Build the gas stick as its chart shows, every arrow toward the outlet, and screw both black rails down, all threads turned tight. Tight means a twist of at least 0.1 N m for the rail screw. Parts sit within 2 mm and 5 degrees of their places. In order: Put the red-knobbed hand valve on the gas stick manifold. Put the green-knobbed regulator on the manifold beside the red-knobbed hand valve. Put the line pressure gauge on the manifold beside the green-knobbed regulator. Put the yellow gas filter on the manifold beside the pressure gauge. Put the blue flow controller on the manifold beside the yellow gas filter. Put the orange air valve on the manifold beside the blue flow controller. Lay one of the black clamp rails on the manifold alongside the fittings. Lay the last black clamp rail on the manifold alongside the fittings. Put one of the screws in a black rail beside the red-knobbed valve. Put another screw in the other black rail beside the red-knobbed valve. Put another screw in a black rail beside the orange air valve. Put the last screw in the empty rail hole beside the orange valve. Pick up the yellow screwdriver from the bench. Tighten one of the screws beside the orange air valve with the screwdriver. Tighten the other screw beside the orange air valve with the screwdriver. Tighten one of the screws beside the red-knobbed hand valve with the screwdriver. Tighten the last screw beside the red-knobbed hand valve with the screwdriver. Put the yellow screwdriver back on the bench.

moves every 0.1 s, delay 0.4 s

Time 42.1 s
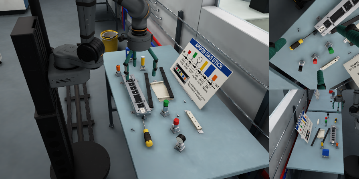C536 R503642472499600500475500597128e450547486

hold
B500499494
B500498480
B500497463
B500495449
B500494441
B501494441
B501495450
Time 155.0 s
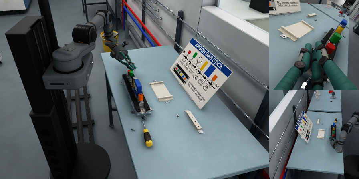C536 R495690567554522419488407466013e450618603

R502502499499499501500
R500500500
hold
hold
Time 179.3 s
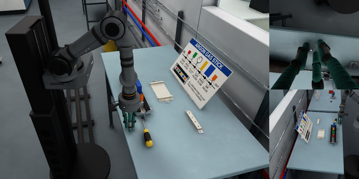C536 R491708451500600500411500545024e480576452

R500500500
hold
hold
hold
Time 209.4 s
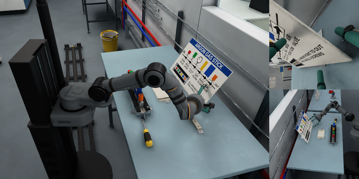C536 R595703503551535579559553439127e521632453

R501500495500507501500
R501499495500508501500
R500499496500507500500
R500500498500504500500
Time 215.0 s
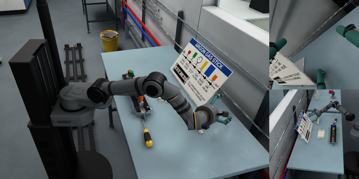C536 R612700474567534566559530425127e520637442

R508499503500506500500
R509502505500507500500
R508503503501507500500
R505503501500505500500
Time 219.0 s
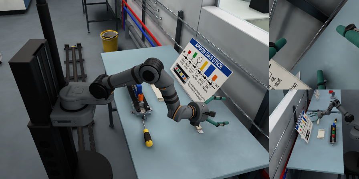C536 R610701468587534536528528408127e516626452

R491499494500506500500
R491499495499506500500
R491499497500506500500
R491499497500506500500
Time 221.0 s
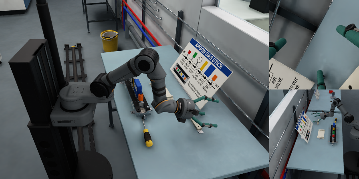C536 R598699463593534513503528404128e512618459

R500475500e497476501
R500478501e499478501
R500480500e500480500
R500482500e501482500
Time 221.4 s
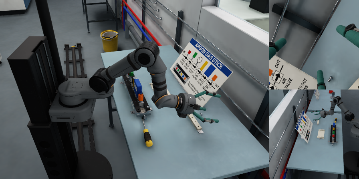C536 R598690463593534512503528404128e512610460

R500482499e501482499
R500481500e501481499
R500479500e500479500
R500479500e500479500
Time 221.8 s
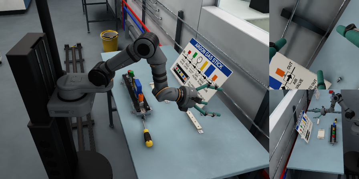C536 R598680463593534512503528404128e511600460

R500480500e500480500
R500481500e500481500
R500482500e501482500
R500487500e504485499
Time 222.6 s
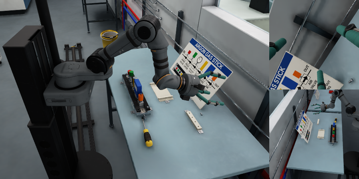C536 R598663463593534512503528404128e511582460

hold
R500499501500500501500
R500496502499500504500
R499493503498499507500
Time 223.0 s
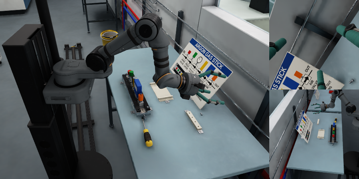C536 R598662463593534512503528404128e512580459

R499494502498500505500
R499497500499500502500e492497510
Re494502510
Re495503508
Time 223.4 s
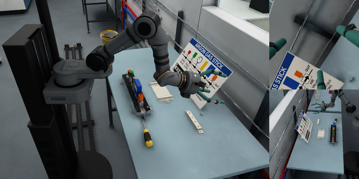C536 R598661463592538512502527404128e511579460

Re495503508
Re494504509
Re493506510
hold
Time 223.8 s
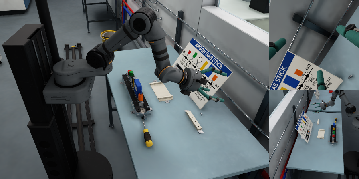C536 R598660464590541513502526403128e507576464

Re493506509
Re491506510
Re492507509
Re492507509
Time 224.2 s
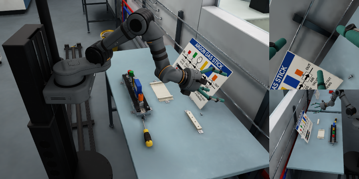C536 R598660464590541513502526403128e505578468

Re490509510
Re490508509
R500499501e492509508
Re490508509
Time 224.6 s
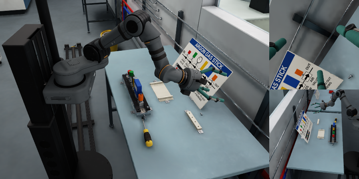C536 R598660464590541513502526403128e502581471

Re491510508
Re490511508
Re490509507
R499501500
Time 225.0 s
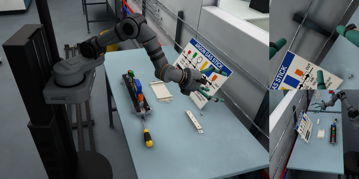C536 R598660464590541512502526403128e498585475

hold
R500500500
hold
hold
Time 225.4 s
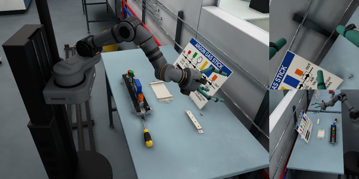C536 R598660464590541512501526403128e494589477

R500500501500499501500
R499502502499499503460
R497509505497499513460
R495515509494499522460
R495519508493498525460e510488511
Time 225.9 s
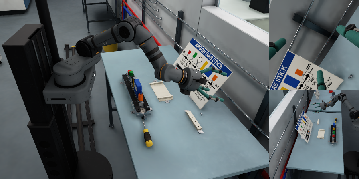C536 R598660464590541512501526403128e494589478

R494522508493498525460e508508515
R492522507493499525460e517506510
R492523506493499527460
R493524504493498528460
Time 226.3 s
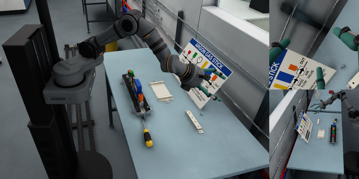C536 R596665467579561511498520402109e496583479

R492528504494498528464
R490531506494497527500
R491540507494497525500
R493547506495498521500
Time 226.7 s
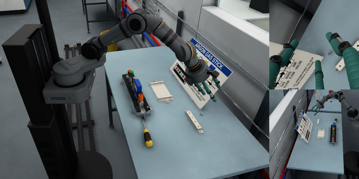C536 R594673471552585507497510401073e504583483

R496545504498498513500
R498536503499499505500
R499525502
R501516502
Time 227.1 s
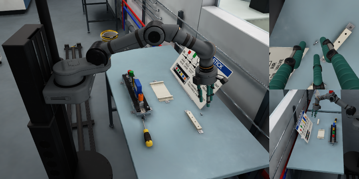C536 R591688473515599501499501400042e521595480

hold
R501502500
hold
hold
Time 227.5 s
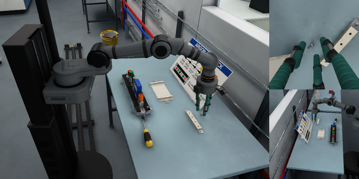C536 R589703474507600499500499400042e528611479

R500505500500497500483
R500510500501494500500
R501511500
R501510500500498500500
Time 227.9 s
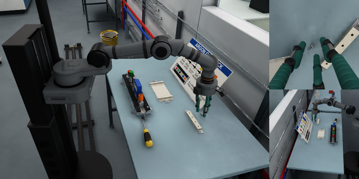C536 R590704474507600499500499400042e529612479

R500506500
hold
hold
hold
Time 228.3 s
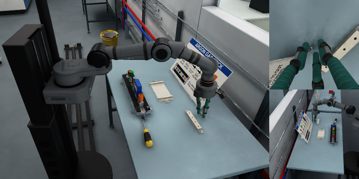C536 R590708474507600501505500400024e529614479

hold
R500502500
R500503500
R500504500
R501504500
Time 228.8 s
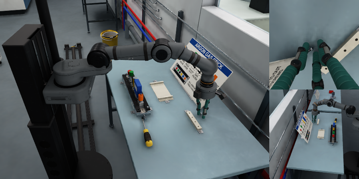C536 R590709474507600500506500400025e529615479

R500504500
R500500500
hold
hold
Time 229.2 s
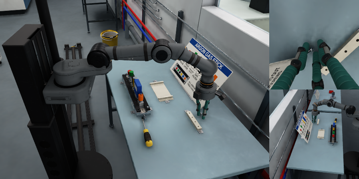C536 R590710474507600500506500400025e529616479

hold
hold
hold
hold
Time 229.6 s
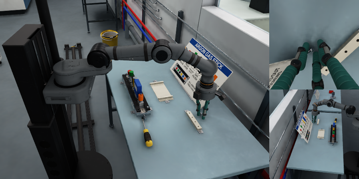C536 R590710474507600500506500400025e529616479

R501500500500500500485
hold
R500500500
hold
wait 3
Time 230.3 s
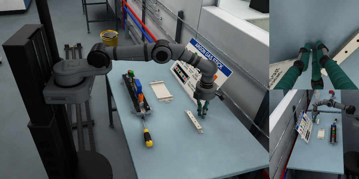C536 R590710474507600500506500400014e529616479

R500500500500500500507
hold
hold
hold
hold
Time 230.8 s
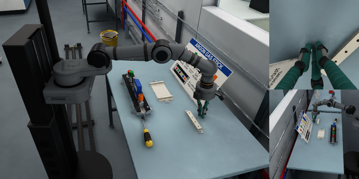C536 R590710474507600500506500400013e529616479

R497490500501497500500
R493482500503493499500
R481482500507482498500
R470487500511471497500
R465491499513465495500
R462494500514462492500e487468465
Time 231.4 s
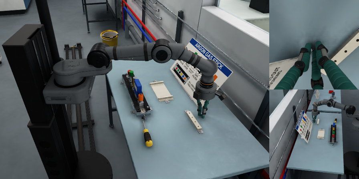C536 R590709474507600501508501400013e529614479

R460495500515462490500e489472457
R460494498515463487500
R461494499515464485500
R462494500515466483500
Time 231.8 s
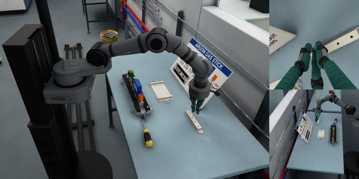C536 R578703474509598518545512412013e523599472

R462495500514467481500
R462494499514468478500
R460494499515468475500
R457494499516469472500
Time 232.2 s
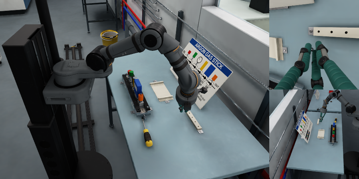C536 R561700474511589544587513452013e517589456

R456494498516470469500
R455493497516471465500
R454493498516473463500
R453493498516477461500
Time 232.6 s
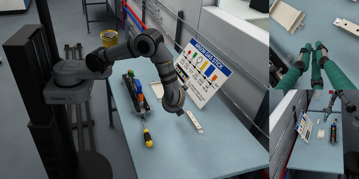C536 R544697474511574566599486499013e511590441

R454493498516480460500
R457494499515484462500
R463496500513488466500
R473501503510491474500
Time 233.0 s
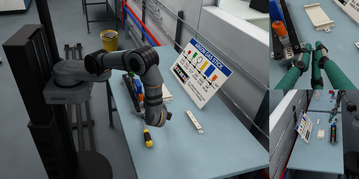C536 R524694474512550586571436528013e505599421

R485507507506495485500
R494508508502498493500
R498505504500499498500
hold
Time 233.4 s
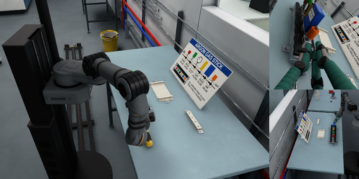C536 R506691474512523597517404521013e496614405

hold
hold
hold
R500501500
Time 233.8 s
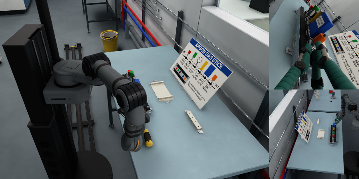C536 R502693477510516598501401516013e495622402

R501503500
R501503500500500501500
R500503501
R500502501
R500502500
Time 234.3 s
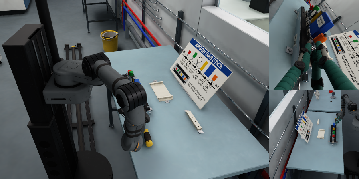C536 R502693476510516598502401516013e495622402

hold
hold
hold
hold
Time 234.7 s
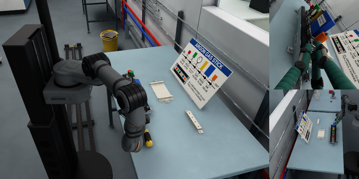C536 R502695477510516598502401516013e495623403

R501500499
R501501499
hold
R500501500
R500502500
R500503500
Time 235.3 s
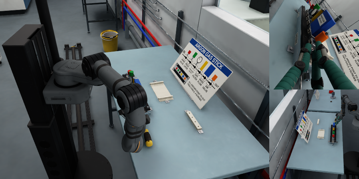C536 R502695476510516598502401516013e495623403

R500503500
R500504500
R500505500
R500504500
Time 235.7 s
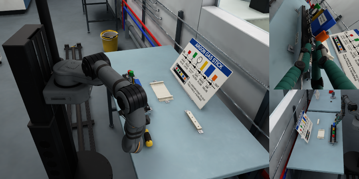C536 R502696476510516598502401516013e496624403

hold
hold
hold
R500500500501500500510
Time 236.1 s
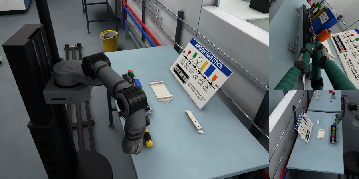C536 R502698476510516598502401516013e496626402

R500500500501500500509
R500500500500500500500
hold
hold
hold
